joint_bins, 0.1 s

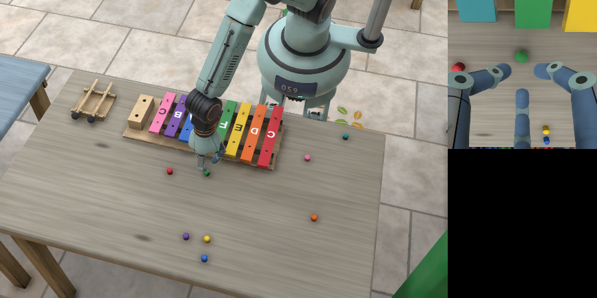R joints 23 37 99 5 36 -87, 456 -203 65, 0 0 -100, 50 87 0, 31, tips 0 -23 147, 20 12 147, -20 12 147. Torso joints 264. Base. Camera 1243 63 1235, -58 -16 -80, -26 97 0

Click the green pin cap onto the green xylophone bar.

128 133 128 129 123 125 60 128 128 128 128 128 128 128 128 128 128 128 128 128
